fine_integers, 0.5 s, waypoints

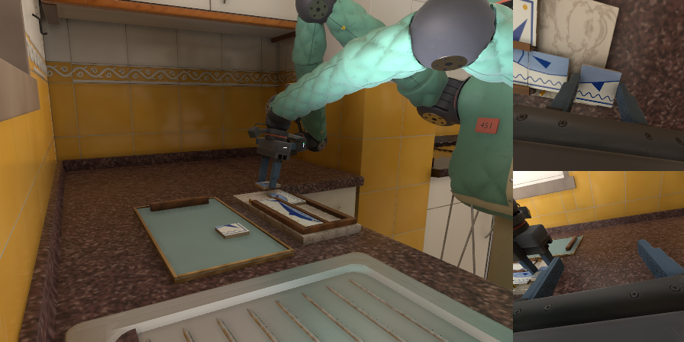R 586 -508 1039, 99 12 -1, 12 -99 7, 110. L 682 -326 957, 21 1 -98, 4 -100 0, 54. Camera 1121 553 1189, -41 -89 -20, -91 42 0
58624,-50772,103949,-22002,-2113,-21861,11000,68219,-32623,95727,-31211,-642,-3239,5379

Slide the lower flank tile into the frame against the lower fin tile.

58665,-50699,103957,-22004,-2143,-21869,11000,68409,-32159,94107,-31214,-645,-3229,6881
